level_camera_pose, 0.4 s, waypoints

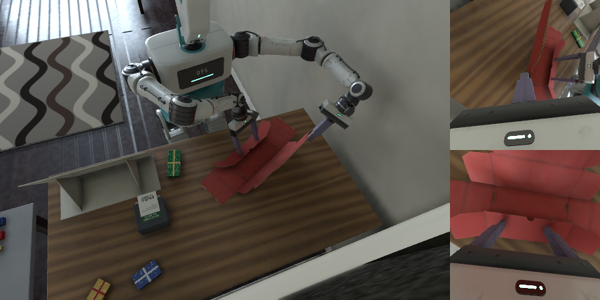R 148 1001 650, 29 91 -29, -70 0 -71, 110. L 392 843 587, -49 84 -24, -85 -39 35, 0. Base. Camera 1042, 3 85 52, 100 -3 0
R537750413529591471430500429110 L598711397451584476415461535000 B500500500

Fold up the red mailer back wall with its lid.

R537751413527592472430499429110 L594708401450584477415459535000
